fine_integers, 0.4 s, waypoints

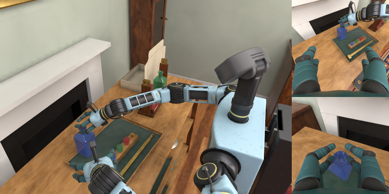R 734 67 200, 78 34 -53, 39 -92 -1, 21, tips 19 -19 131, 19 18 131, -19 22 132, -19 -22 132. L 470 302 334, 61 -52 -59, -64 -77 2, 112, tips 19 66 131, 19 -66 131, -19 -66 131, -19 66 131. Base. Camera 133 666 937, 33 -75 -58, -91 -42 2
73379,6677,20042,-25360,-5168,-13979,2115,1858,-1892,13079,1857,1843,13101,-1857,2243,13211,-1857,-2236,13188,46959,30220,33403,23993,-8573,12035,11170,1857,6610,13104,1857,-6610,13104,-1857,-6610,13103,-1857,6613,13101,0,0,0

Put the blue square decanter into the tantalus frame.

73288,6398,22202,-25404,-5108,-14007,2131,1858,-1894,13059,1857,1900,13116,-1857,1540,13027,-1857,-1552,13052,46757,30125,33455,23971,-8610,12045,11170,1857,6610,13104,1857,-6610,13103,-1857,-6610,13103,-1857,6614,13101,2,0,0
